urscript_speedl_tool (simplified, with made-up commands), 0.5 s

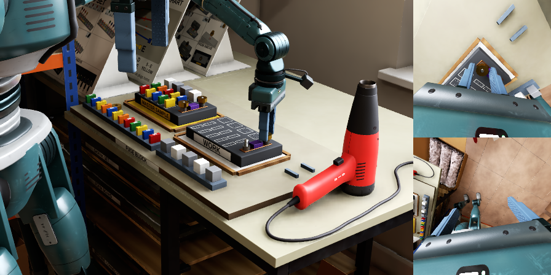R -76 243 844, 0 100 0, -26 0 -96, 110. L 147 630 1493, -1 100 1, -39 0 -92, 34. Base. Camera 1491, 0 40 92, 100 -1 0

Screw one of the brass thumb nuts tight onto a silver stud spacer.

right: speedl(in_tool([0.000, 0.000, 0.000, 0.00, 0.00, 0.00]), a=5)
right: rq_move(0)
left: speedl(in_tool([0.001, 0.000, 0.000, 0.00, 0.00, -2.07]), a=5)
left: rq_move(176)
set_base([0.000, 0.000, 0.000])
